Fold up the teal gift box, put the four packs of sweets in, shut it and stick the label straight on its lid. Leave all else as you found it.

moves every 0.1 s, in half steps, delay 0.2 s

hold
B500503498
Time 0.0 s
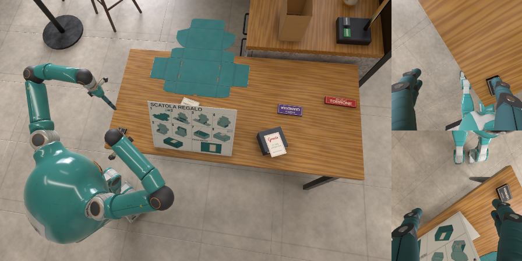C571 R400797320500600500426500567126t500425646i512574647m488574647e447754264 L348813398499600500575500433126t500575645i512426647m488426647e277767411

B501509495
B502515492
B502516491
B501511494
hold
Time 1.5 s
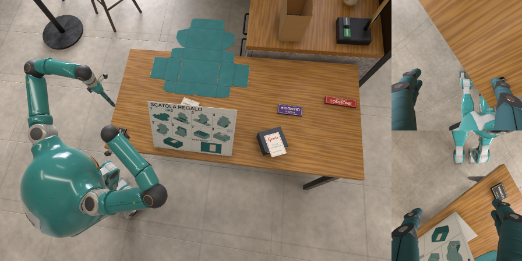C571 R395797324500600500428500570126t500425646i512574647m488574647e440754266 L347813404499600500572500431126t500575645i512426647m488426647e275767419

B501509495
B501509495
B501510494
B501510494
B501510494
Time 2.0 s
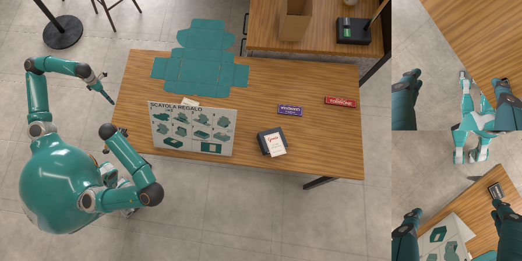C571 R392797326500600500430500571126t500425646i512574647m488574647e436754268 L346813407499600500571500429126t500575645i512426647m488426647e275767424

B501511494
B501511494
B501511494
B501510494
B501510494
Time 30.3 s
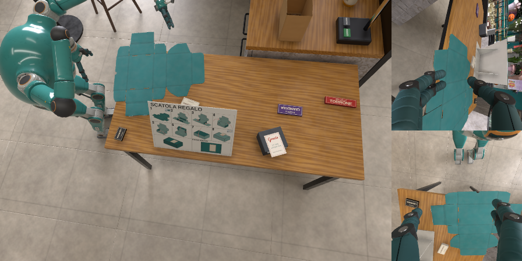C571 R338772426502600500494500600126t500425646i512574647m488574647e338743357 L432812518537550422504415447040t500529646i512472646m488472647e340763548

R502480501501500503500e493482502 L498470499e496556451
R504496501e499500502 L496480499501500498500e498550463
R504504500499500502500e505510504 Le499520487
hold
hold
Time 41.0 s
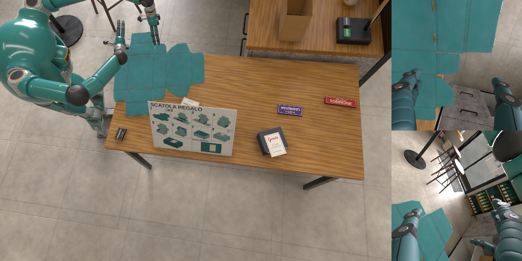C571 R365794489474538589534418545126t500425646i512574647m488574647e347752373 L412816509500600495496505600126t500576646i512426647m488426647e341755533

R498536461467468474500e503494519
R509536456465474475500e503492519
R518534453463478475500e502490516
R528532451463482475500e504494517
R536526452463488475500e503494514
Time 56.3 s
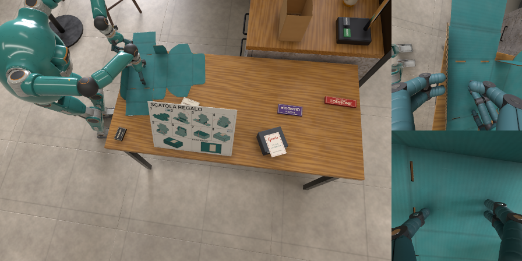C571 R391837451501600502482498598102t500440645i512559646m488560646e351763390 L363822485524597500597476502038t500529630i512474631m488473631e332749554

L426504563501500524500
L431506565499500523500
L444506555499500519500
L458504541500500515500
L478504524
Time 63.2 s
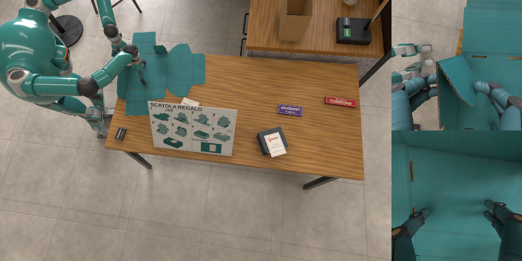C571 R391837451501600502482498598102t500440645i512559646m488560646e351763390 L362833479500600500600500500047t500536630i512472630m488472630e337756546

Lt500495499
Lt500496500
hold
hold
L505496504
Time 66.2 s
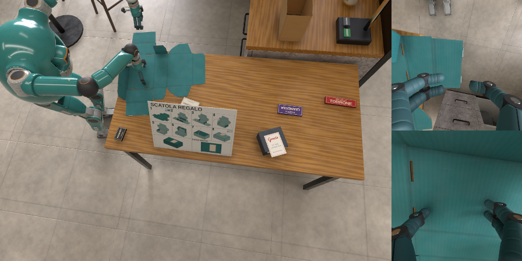C571 R391837451501600502482498598102t500440645i512559646m488560646e351763390 L384822530500600494500506600040t500529629i512472630m488472630e321750569

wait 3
L500512504487500499500
L499522508473500498500
L497530514462498498500
L496536516454498497500
Rt500505501i500496501 L498538516452498496500
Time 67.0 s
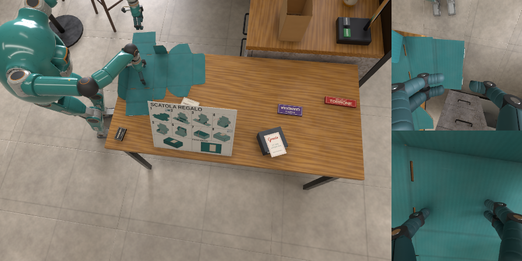C571 R391837451501600502482498598102t500440645i512559646m488560646e351763390 L384824531501599485500515599040t500529629i512472630m488472630e318752572

L498540516452498496500
L497544512450498495500
L498550506450498495500
L501554492454498497500
L501556475460500499500
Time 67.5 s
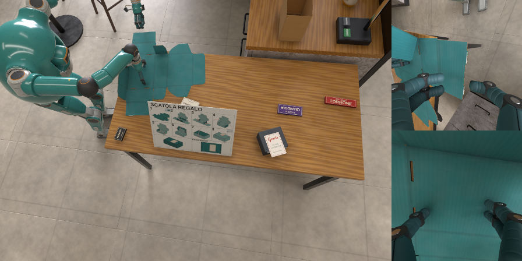C571 R391837451501600502482498598102t500440645i512559646m488560646e351763390 L382834533505583444500556583040t500529629i512472630m488472630e309765580

L502540458474500500500
L501518449487500501500
L502504451
L501504464497500501500
L502504479
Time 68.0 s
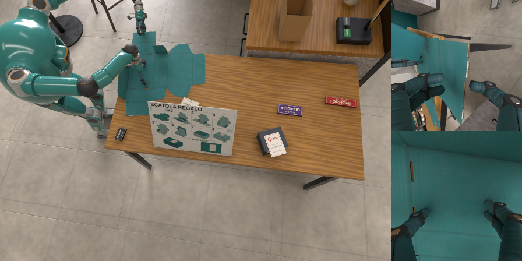C571 R391837451501600502482498598102t500440645i512559646m488560646e351763390 L382844525507562422500578562040t500529629i512472630m488472630e310780578

L503504493500500500500
hold
hold
Lt500496500i500504500m500504500
Lt500495500i500505500m500505500
hold
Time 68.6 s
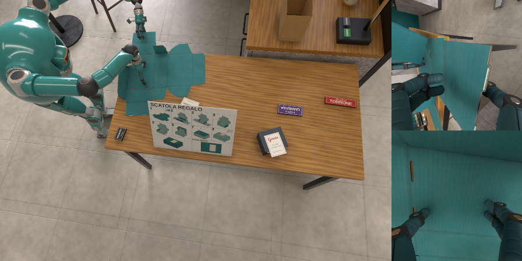C571 R391837451501600502482498598102t500440645i512559646m488560646e351763390 L382844520507561421500579561040t500529629i512472630m488472630e310781577

Lt500497500i500505500m500505500
Lt500498500i500505500m500505500
Lt500498500m500505500
Lt500497500i500504500m500505500
Lt500496500i500504500m500505500
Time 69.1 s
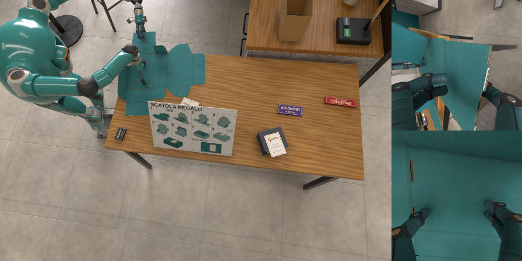C571 R391837451501600502482498598102t500440645i512559646m488560646e351763390 L382844520507561421500579561028t500524630i512479630m488479630e310781577

Lt500496500i500504501m500505501
Lt500496499i500504500m500505500
Lt500496500i500505500m500505500
Lt500496500i500505500m500505500
Lt500496500i500505500m500505500
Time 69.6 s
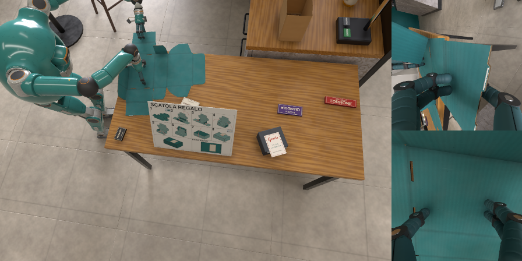C571 R391837451501600502482498598102t500440645i512559646m488560646e351763390 L382844520507561421500579561015t500518629i512485631m488487631e310781577

Lt500496500i500505500m500499500
Lt500498498i500502499m500503498
Lt500492494i500507495m500507495
Lt500486490i500512492m500512493
Lt500485490i500513492m500513493
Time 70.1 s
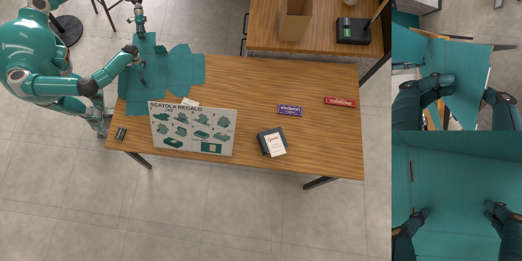C571 R391837451501600502482498598102t500440645i512559646m488560646e351763390 L382844520507561421500579561009t500515630i512488631m488490631e310781577

Li500514493
Lm500514494
Lt500487492m500514493
hold
hold
hold
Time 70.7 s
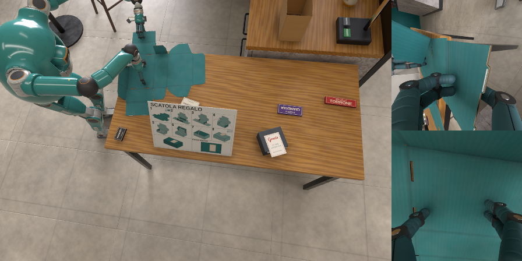C571 R391837451501600502482498598102t500440645i512559646m488560646e351763390 L382843519507560421500580560005t500512628i512490630m488491629e310781577

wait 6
L503508503
L503500499508500501500
L502490494515500500500e504466506
L502482490523500501500
L503480488530500501500
L503482486532502500500t500488494i500513491m500514492
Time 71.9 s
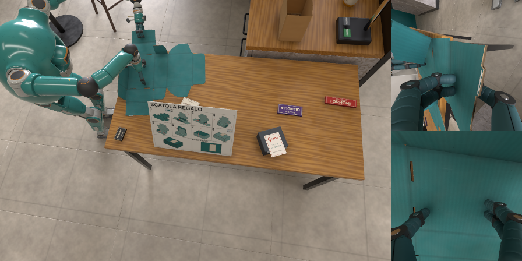C571 R391837451501600502482498598102t500440645i512559646m488560646e351763390 L382841519507565425500576566002t500511627i512491630m488492629e310777578

L501486486535502499500
L501488486535500499500
L501492486534500501500t500490496i500513492m500514492
L502494484534500501500
L502494484534500501500
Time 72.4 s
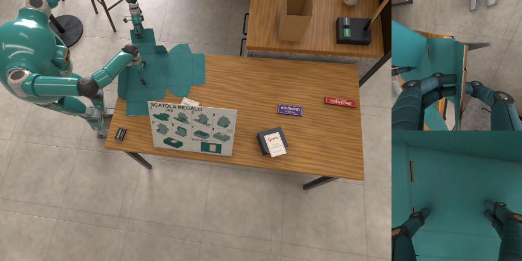C571 R391837451501600502482498598102t500440645i512559646m488560646e351763390 L382836516507585448500553585000t500509626i512493629m488493630e314764577

Rt500504501 L501496481532502500500
L501496481530502501500m500514490
L502486484521500502500
Ri500497501 L503472482511500500500
L501460475511502500500
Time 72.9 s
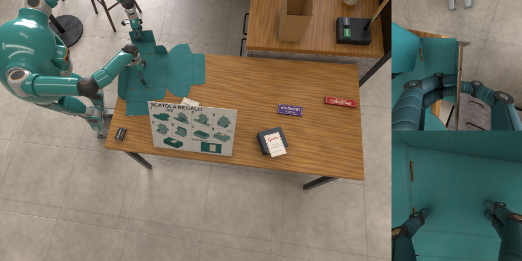C571 R391837451501600502482498598102t500440645i512559646m488559646e351763390 L382834514507596474500526597000t500509627i512494630m488494630e320755570

L502454468516502502500
L501454460525500503500
L499460452530500501500
L499468448532502500500e539462429
L500476446532502502500e540468419
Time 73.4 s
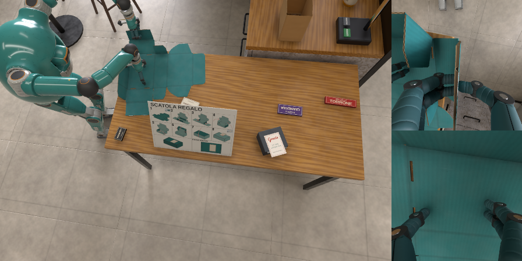C571 R391837451501600502482498598102t500440645i512559646m488559646e351763390 L382823508507599491500509600000t500509627i512494630m488494630e325747563

L499484442530500501500e537476416
L498492439525500501500
L498498445514500501500
L498504456t500490496i500512491m500514488
L498510473
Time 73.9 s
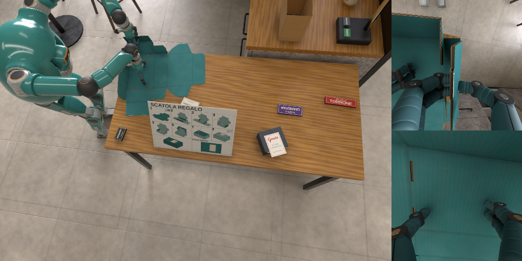C571 R391837451501600502482498598102t500440645i512559646m488560646e351763390 L383816494508598519500481598000t500510627i512494630m488494630e336739540

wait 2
L497512497
Lt500492498i500509493m500511491
Lt500497499i500503498m500504497
Lt500501500i500499500m500499500
Lt500502500i500498500m500498500
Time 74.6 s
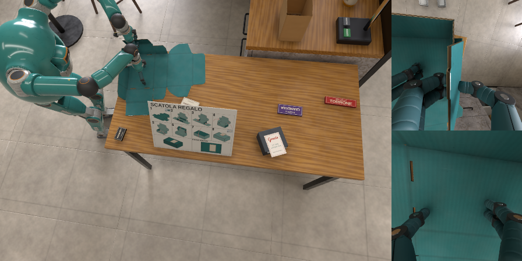C571 R391837451501600502482498598102t500440645i512559646m488560646e351763390 L383815491508598519500481598000t500510626i512494630m488494630e337739538

Lt500503500i500497500m500497500
Lt500504500i500496500m500496500
Lt500513502i500486500m500485500
Lt500518501i500483500m500483500
Lt500518501i500486501
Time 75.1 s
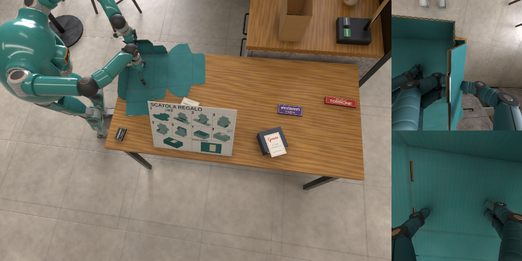C571 R391837451501600502482498598102t500440645i512559646m488560646e351763390 L382816490507598519500481598009t500516627i512490630m488490630e337740538

Lt500514501
Lt500509501
Lt500504501
Lt500500502
Lt500497502
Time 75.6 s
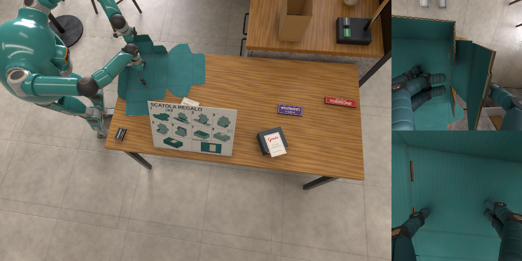C571 R391837451501600502482498598102t500440645i512559646m488560646e351763390 L382816490507598518500481598047t500539629i512474631m488474630e337740538

Lt500495502
Lt500494501
Lt500494500
Lt500495499
Lt500495499
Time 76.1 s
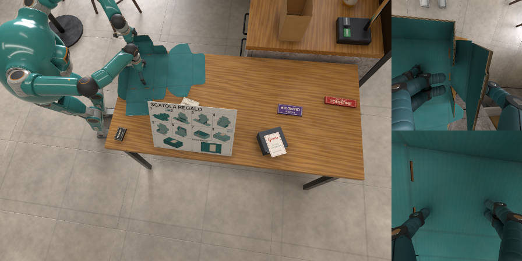C571 R391837451501600502482498598102t500440645i512559646m488560646e351763390 L382816490507598519500481598043t500534632i512474631m488474630e337740538

hold
hold
hold
L503498503
L504476517493502495500t500499499
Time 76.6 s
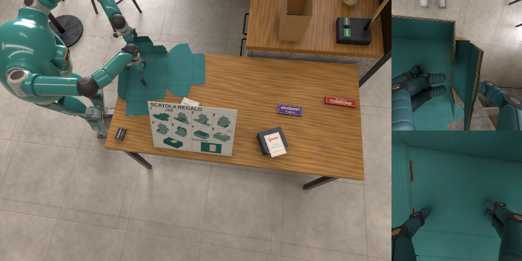C571 R391837451501600502482498598102t500440645i512559646m488560646e351763390 L382816490507598519500481598039t500530631i512474631m488474630e337740538

L504450534484502492500
L503440546468502488500
L508448544458500486500
L538478517473500487500t500501500
L570508487492500488500
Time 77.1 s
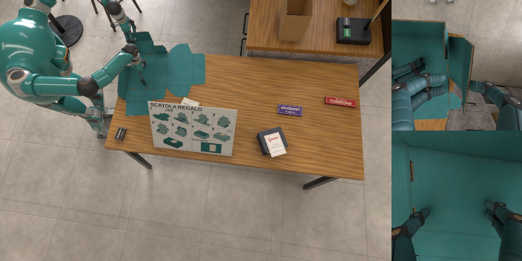C571 R391837451501600502482498598102t500440645i512559646m488560646e351763390 L382806497515599502500498600038t500529630i512474631m488474630e330736551

L585526469503500488500t500498500
L586530472505500487500
L580538478506502490500
L576548481506502490500
Rt500505501i500496501 L576554483506502491500
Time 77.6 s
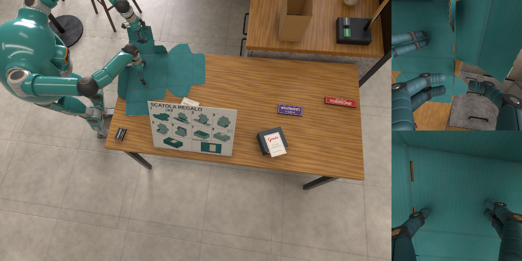C571 R391837451501600502482498598102t500440645i512559646m488560646e351763390 L403810493527596496501503600036t500527630i512474631m488474630e334742546

L569552484506504491500
L543534489
L517514496
hold
hold
